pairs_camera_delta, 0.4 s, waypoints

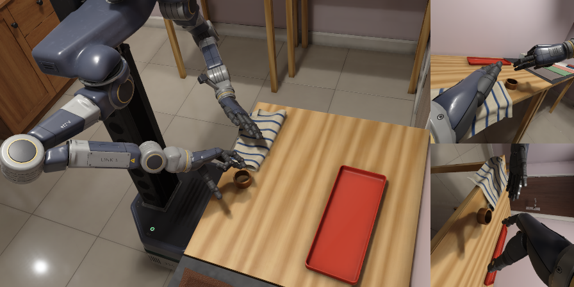R 41 101 1176, 72 68 15, 54 -68 50, 96, tips 15 -12 123, 23 105 125, 6 106 126, -10 40 66, -21 39 60. L 42 -16 1335, -21 98 -6, -73 -12 67, 29, tips 55 -104 74, 27 -144 97, 5 -153 102, -18 -145 97, -40 -123 85. Base. Camera 1027, -16 -66 -73

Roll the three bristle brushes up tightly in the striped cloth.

R: position x=+0 y=+0 z=+0 thumb thumb_x=+0 thumb_y=+0 thumb_z=+1 index index_x=+0 index_y=+1 index_z=+0 middle middle_x=+0 middle_y=+0 middle_z=+0 ring ring_x=+0 ring_y=+0 ring_z=+0 little little_x=+0 little_y=+0 little_z=+0 | L: position x=+24 y=+41 z=-16 rotation rx=-1.6 ry=-6.1 rz=-7.0 thumb thumb_x=+0 thumb_y=+0 thumb_z=+0 index index_x=+0 index_y=+0 index_z=+0 middle middle_x=+0 middle_y=+0 middle_z=+1 ring ring_x=+0 ring_y=+1 ring_z=+0 little little_x=+0 little_y=+0 little_z=+0 | base forward=+0 left=+0 turn_left=+0.0
